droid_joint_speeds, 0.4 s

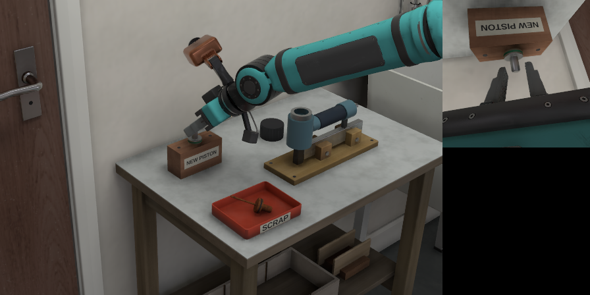R joints -24 0 118 1 16 -1, 710 288 101, 66 30 -69, -41 91 0, 30. Camera -515 994 854, 74 -46 -49, -53 -85 1

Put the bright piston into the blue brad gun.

[0.00, 0.01, 0.00, 0.00, 0.00, 0.00, 0.72]
